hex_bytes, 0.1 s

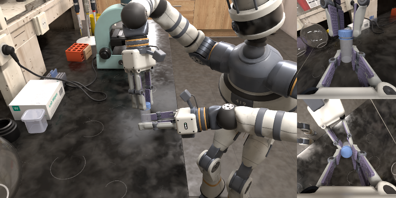R -18 381 552, 9 94 -33, -65 -19 -73, 31. L -12 446 529, -95 24 19, 26 30 92, 26. Camera 539, -1 56 83, 100 1 0

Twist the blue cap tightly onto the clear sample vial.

800800800800800800FF9800800800800800800A73
